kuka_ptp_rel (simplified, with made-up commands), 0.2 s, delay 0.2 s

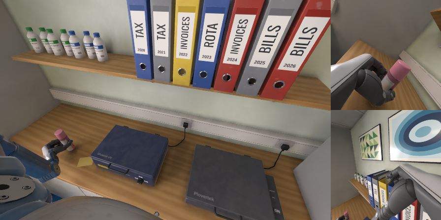R joints 84 17 -25 106 -100 83 -124, 602 69 964, -12 74 -66, 80 46 38, 136, tips 21 -15 175, 30 148 177, 6 149 178, -18 150 173, -40 147 146. L joints 40 76 -121 73 -30 -65 -107, 441 956 100, 92 21 -32, 22 -97 0, 45, tips 23 -27 177, 30 -93 178, 6 -94 177, -18 -91 173, -39 -90 155. Torso joints 699. Head 24 39. Camera 136 40 923, 71 31 -63, 41 -91 0

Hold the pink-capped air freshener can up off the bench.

R: PTP_REL {A1 0.04, A2 0.20, A3 -0.41, A4 3.59, A5 0.39, A6 0.40, A7 2.14}
R: GRIP(121.6)
R: SET_thumb({thumb_x 0.1, thumb_y 7.3, thumb_z 0.0})
R: SET_index({index_x -0.1, index_y -7.2, index_z 0.2})
R: SET_middle({middle_x 0.0, middle_y -7.4, middle_z 0.0})
R: SET_ring({ring_x 0.0, ring_y -7.1, ring_z 0.0})
R: SET_little({little_x 0.0, little_y -4.4, little_z 2.3})
L: PTP_REL {A1 1.76, A2 4.48, A3 0.61, A4 4.44, A5 -5.24, A6 1.26, A7 -2.23}
L: GRIP(29.6)
L: SET_thumb({thumb_x -1.0, thumb_y -0.2, thumb_z 0.1})
